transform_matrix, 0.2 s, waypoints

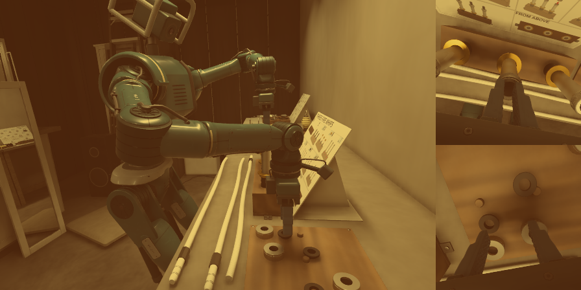R 443 -314 64, 0 1 -100, 1 -100 -1, 54. L 409 20 235, 1 0 -100, 0 -100 0, 13. Base. Camera 394 -874 388, -18 96 -23, 98 16 -7
right matrix: 1.000 0.010 0.004 0.443 0.010 -1.000 0.011 -0.314 0.005 -0.011 -1.000 0.064; gripper: 0.054
left matrix: 1.000 0.004 0.007 0.409 0.004 -1.000 0.004 0.020 0.007 -0.004 -1.000 0.235; gripper: 0.013
base: 0.000 0.000 0.000

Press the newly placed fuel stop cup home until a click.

right matrix: 1.000 0.010 0.004 0.443 0.010 -1.000 0.011 -0.314 0.004 -0.011 -1.000 0.063
left matrix: 1.000 0.004 0.006 0.409 0.004 -1.000 0.006 0.021 0.006 -0.006 -1.000 0.230
